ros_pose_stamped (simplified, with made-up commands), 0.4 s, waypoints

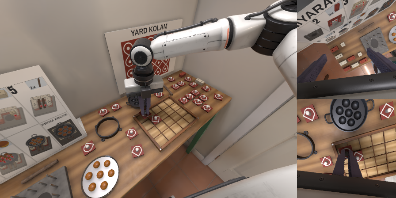R 454 -93 60, 0 -1 -100, -6 -100 1, 10. L 276 431 237, 0 0 -100, 0 -100 0, 128. Base. Head -16 45. Camera 148 -22 450, 68 -19 -71, -27 -96 0
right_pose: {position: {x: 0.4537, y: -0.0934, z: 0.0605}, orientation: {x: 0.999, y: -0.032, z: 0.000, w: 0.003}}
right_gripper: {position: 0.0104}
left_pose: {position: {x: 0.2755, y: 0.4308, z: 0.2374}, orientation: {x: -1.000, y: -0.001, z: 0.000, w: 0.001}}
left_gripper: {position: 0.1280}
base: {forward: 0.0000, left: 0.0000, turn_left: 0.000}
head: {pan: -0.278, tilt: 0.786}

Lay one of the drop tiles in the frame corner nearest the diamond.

right_pose: {position: {x: 0.4546, y: -0.0795, z: 0.0459}, orientation: {x: 0.999, y: -0.032, z: 0.003, w: 0.000}}
right_gripper: {position: 0.0005}
left_pose: {position: {x: 0.2755, y: 0.4304, z: 0.2377}, orientation: {x: -1.000, y: -0.001, z: 0.000, w: 0.000}}
